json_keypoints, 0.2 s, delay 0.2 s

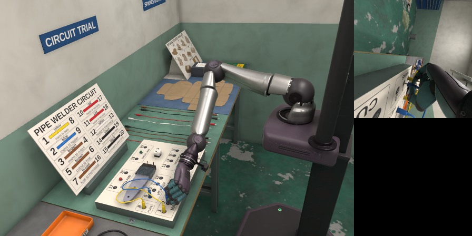R 381 502 845, 56 63 -54, -74 67 1, 0, tips 17 35 106, 19 55 108, 7 45 64, -10 43 57, -22 42 51. Base. Camera -59 1083 1591, 46 -73 -50, -86 -50 -7
{"arm": {"points": [313.8, 427.3, 909.6, 388.5, 495.7, 844.5, 373.5, 509.2, 844.6], "thumb": [17.4, 35.0, 106.3], "index": [18.6, 55.2, 108.3], "middle": [6.6, 45.1, 63.6], "ring": [-10.3, 42.6, 56.6], "little": [-21.7, 41.6, 51.5]}, "base": [0.0, 0.0, 0.000]}

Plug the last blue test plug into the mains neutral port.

{"arm": {"points": [312.8, 425.4, 907.3, 387.5, 492.8, 841.2, 372.3, 506.5, 841.1], "thumb": [19.4, 44.0, 102.3], "index": [20.6, 46.2, 103.3], "middle": [6.6, 45.1, 62.7], "ring": [-10.2, 43.1, 56.2], "little": [-21.6, 41.6, 50.7]}, "base": [0.0, -0.1, 0.000]}
